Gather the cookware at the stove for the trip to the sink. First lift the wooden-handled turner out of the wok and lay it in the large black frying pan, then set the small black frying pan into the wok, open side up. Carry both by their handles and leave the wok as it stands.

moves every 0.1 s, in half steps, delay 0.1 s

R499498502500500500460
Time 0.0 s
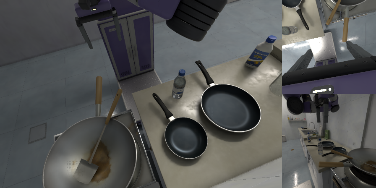C554 R462584376500600500405500469110e533541335

R499510493500502500460e510502503
R497528479497506501460e529502506
R497546462496512504469e542500515
R496556451495520506500e554486523
R497564445493524505500e554504518
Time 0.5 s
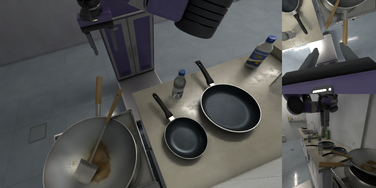C554 R462590371499600499404498473069e538541337

R495568439492528507500e543540513
R493568438491532509500e539566511
R494566441488532510500e537570512
R495566444488532510500
R495566444489532508500
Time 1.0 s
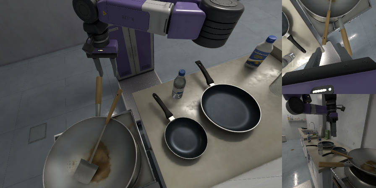C554 R461611353490599492401490504050e549552341

R493570443489530508500
R491574444491530509500
R490572448492526507500
R491566455493520505500
R490558466494514504500
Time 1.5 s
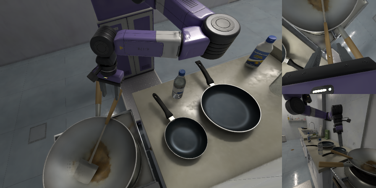C554 R459631338481598489406485531050e557567347

R490550479496506503500
R492534489
hold
hold
R500496500
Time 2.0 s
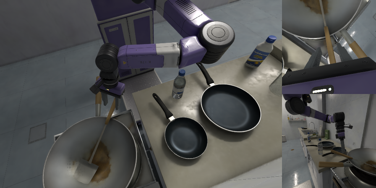C554 R458641333479597488408484535050e557574348

hold
hold
R499494502
hold
hold
R498502499500502500500
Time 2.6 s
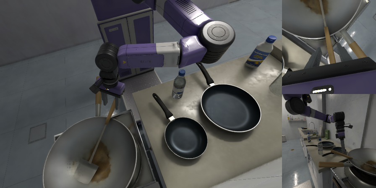C554 R458640333479597488408484535050e557573348

R495518497499502502500
R488538496e493534505
R485550495
R485552495499500502500
R487546495
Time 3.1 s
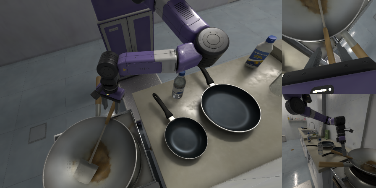C554 R455648332478597488408484536050e555579348

R491538495
R492530498
R495520497
R496510498500500500500
hold
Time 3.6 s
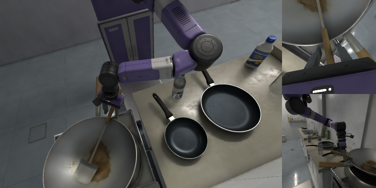C554 R453659331477597487408483536050e553584349

hold
R499496502500500500460
R499496502500500500460
R499498502500500500460
R500498500500500500469
hold
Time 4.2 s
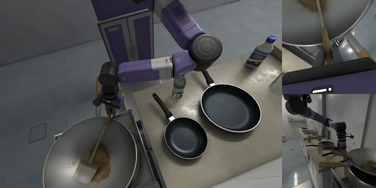C554 R453659331477597487408483536019e552585349

hold
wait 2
R499482502
R501464503
R502448501e504480496
R504438502
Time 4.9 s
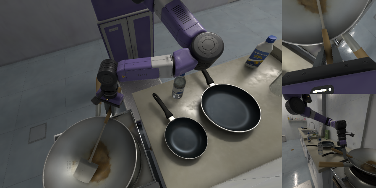C554 R453654331478597488408483536019e553582348

R507428504
R511424505
R512432506
R512446506
R507468504
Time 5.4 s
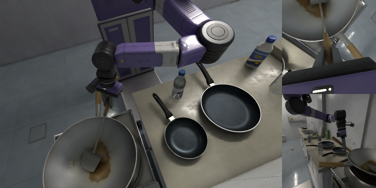C554 R456636332478597488408483536019e556572347

hold
R500498500
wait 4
R499498502
hold
hold
R498480495493502501500
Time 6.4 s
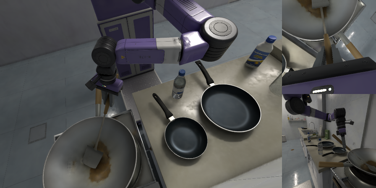C554 R456634332477597488408483536019e557570347

R497460487486504502500
R497450485477504502500e504476497
R497448483471506503500e502480501
R497444480467506503500
R498440481466506505500
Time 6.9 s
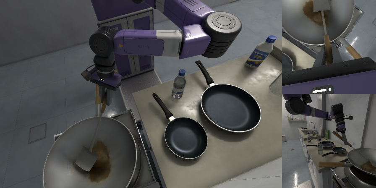C554 R456624329476593474410488541019e557565346

R498436481464506504500
R501434480467506503500
R501432480477504502500
R501438485488502501500
R499462493495502502500
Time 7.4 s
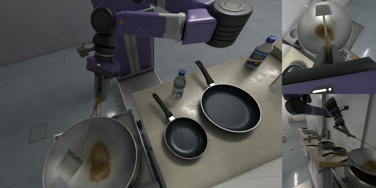C554 R456609324472583451412498548019e560555347

R499486497
R500496500
R499498502498500499500
R499498502
R504496500
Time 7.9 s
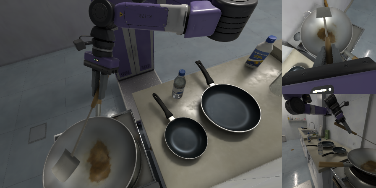C554 R456603322471581449413500549019e560552347

R527492496e529506522
R553486493e557506542
R579484491
R595484490500498500500
R605486493
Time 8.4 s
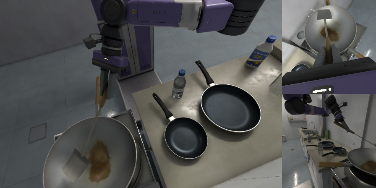C554 R467601321471581449413500549019e571553357

R608488494501498498500e579526605
R609492497501490498500e561568596
R610498500502482501500e551562598
R610504504502478501500e549536603
R613504508502476501500e539518605
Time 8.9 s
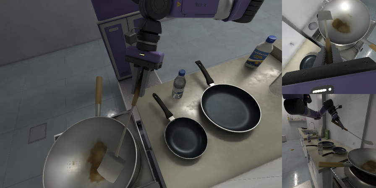C554 R497600320475582449410499543019e591562385

R610512513502474501500e532520606
R609516519504470502500e525522605
R606520525503468504500e515526604
R605522527501468503500e509528606
R603524532498466504500e499530607
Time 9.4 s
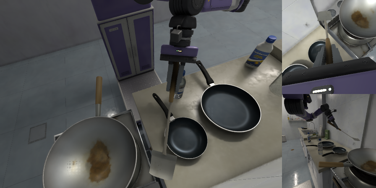C554 R527604324487583446402496518019e599568414

R600526537500464504500e492534604
R598528541500464504500e486534603
R595532546498464504500e478534605
R591532551496464503500e470538604
R588534556496466503500e460538601
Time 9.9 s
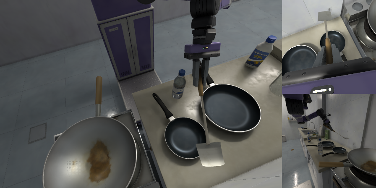C554 R553611334500583444401492488019e596578443

R583536562498466504500e454538600
R578536571499466502500e447536596
R571538576497470501500e437534598
R565540580497472501500e430528594
R559542582499472502500e426526588
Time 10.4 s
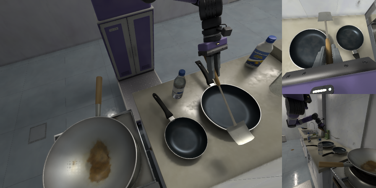C554 R578623353517582446412489454019e582588471

R550546582499476502500e419526580
R540556576499480502500e417528570
R527566565500484500500e421530554
R505576547e428532540
R485580535e432534528
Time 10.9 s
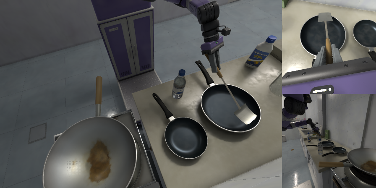C554 R591638374527582450424487437019e560596492

R476576530500498500500e435528526
R475570528e441522524
R482566522e451520513
R489564512e464520504
R495562506e477520497
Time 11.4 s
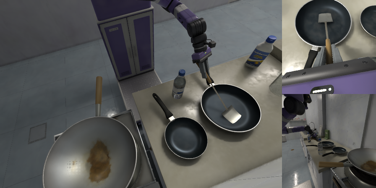C554 R586659382528582450424487436019e543603498

R496558503e488518492
R497550501e491518491
R498544499e492518489
R500538500e494514490
R500532500e497512492
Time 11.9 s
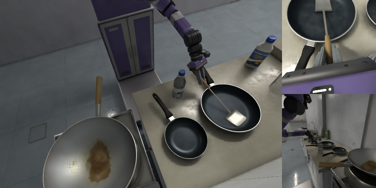C554 R586674383528582450424486436019e538608497

R499526502e496510494
R499518502503500499500e498508495
R500508500e500504496
R498502499502500501500e502504496
hold
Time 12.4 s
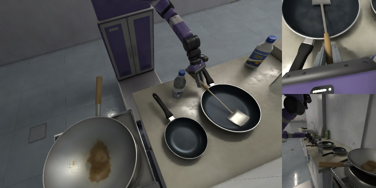C554 R586681383528582450424487436019e537611496

hold
R498498499500500500531
hold
hold
hold
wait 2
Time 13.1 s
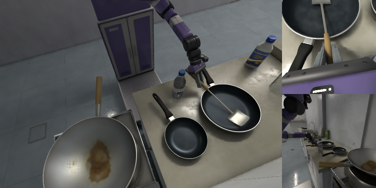C554 R586681383528582450424487436019e537611496

R499498502
hold
hold
hold
R503472499503502499500
R505444498506504501500
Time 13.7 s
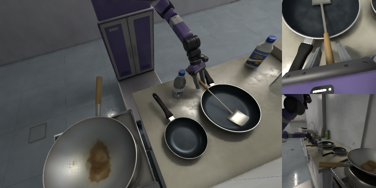C554 R586682383528582450424487436050e537611496

R515426492510506503500e557468493
R525420481512508504500e579466477
R525420463516508504500e606464455
R516426446520510505508e619466428
R486440430520512505500
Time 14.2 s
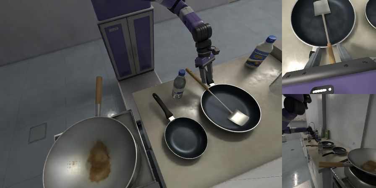C554 R591663379523587457421491440050e556602491

R457454426520512505500
R435464429521510504500e586490384
R423472434519510503500e569498378
R415480439516510504500e553502381
R412486444513508502500e537506382
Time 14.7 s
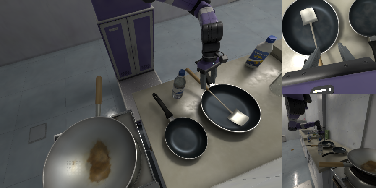C554 R581652362515594471416497446058e582597462

R408490447506506501500e519514391
R405492449502504501500e507522398
R404498456498502499500e507510403
R403506462495500497500e508494405
R402518473493500496500e507486411
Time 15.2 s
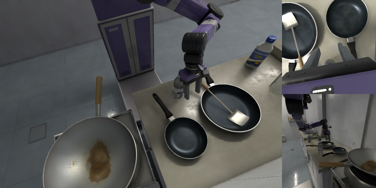C554 R557649347512597478413500451058e588600432

R402530486493500496500e501486413
R411544504493500496500e493502434
R421556518495502497500e481528463
R440560530496500500500e473542495
R456560534496500500500e477538511
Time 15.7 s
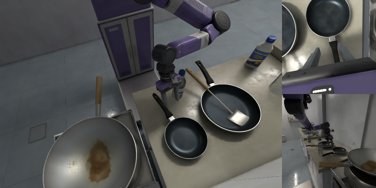C554 R530659343517594472413501451058e587601412

R471554530e484526514
R483542520e489518512
R492524512
hold
hold
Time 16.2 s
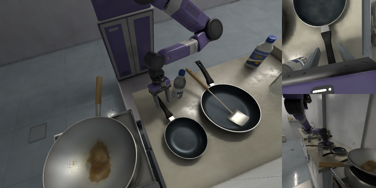C554 R523673349517594470413500451058e583608415

hold
hold
R500522500496500498500
R502548501492500494500e504492488
R502554501492500494500e519446427
R500548500495500497500e524398360
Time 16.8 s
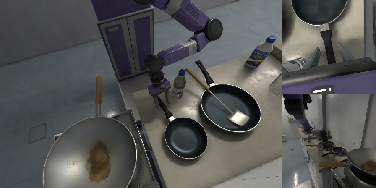C554 R523678350519593467413500451058e583607414

R501536498e507404362
R500524500500500500500e491440408
R499512502e491472455
Re497490485
hold
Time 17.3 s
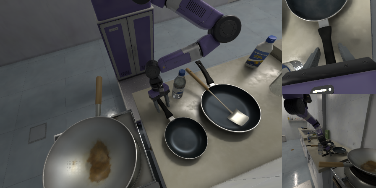C554 R523687349520591465413501451058e585589387

R498498499500500500460
R498498499500500500460
R499498502500500500460
hold
R500498500500500500463
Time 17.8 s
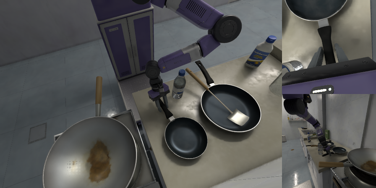C554 R523688349520591465413500451027e585589387

hold
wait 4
R498482499
R498464499
R497448496
R496436496
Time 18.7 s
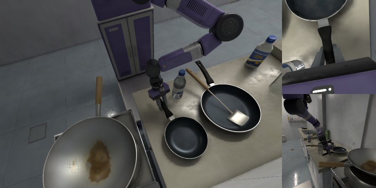C554 R523685349519592466413500451026e586586387

R490424493
R487420491e503468486
R486426493e500474487
R488440494
R493466496
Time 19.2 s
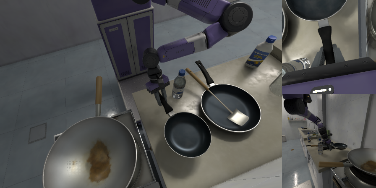C554 R521665348520592466413500451026e588577383

hold
hold
R498496499
R496492498496500498500
R494480490496504498500
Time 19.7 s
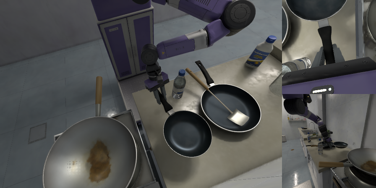C554 R520661347520592466413500451026e587575382

R489464478496508498500
R481452468499512497500
R471446460499518497500
R458438454497524496500
R449430454497528496500e477448452
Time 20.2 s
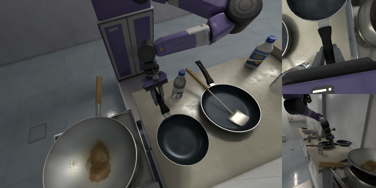C554 R515650339516592464408501462026e586567376

R439428462497532496500e474450453
R430432474496534498500
R423440483498534499500
R418452490501534498500
R413466490503534499500
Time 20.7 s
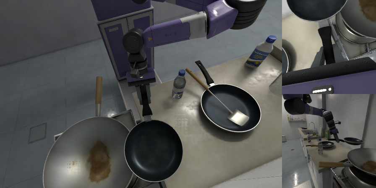C554 R496633331506592461400503493026e577553362

R412480489503534499500
R412498487504532500500
R417514487504530500500
R429532486504528500500e455530466
R443546489504526500500
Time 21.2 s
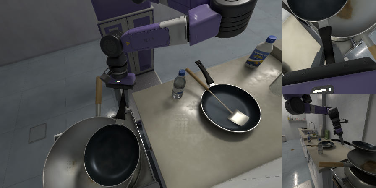C554 R473633327495594467403503524026e561549348

R460554491504522500500
R471556494503518499500
R484552496503514499500
R489546499500512500500
R494536499500508500500
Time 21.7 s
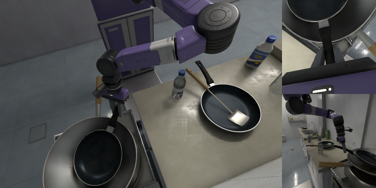C554 R464649325490596474409502542026e553559343

R497530501500506500500
R498522499497506501500
R500516500
R501508503
R501502503503500499500
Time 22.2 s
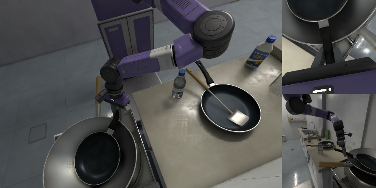C554 R463656325488596473412502547026e552563343

hold
hold
R499500502503500499529
hold
hold
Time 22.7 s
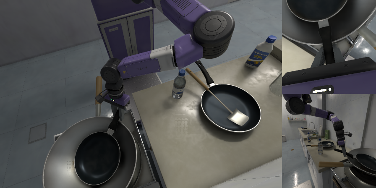C554 R464656325488596474412502547033e552564343

hold
R499494502
R501478503
R503458504
R504440506e510464503
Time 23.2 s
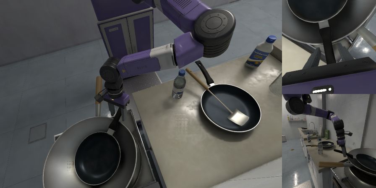C554 R464653325489596475412502547055e552562343

R503426508e512456504
R503414508
R503410508
R503420508
R502438505
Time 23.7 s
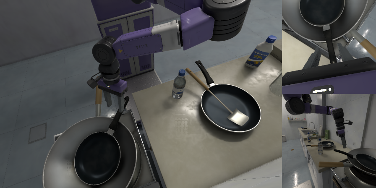C554 R465632327489596475412502547055e555549344

R501466503
R500488500
hold
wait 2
R501498503
hold
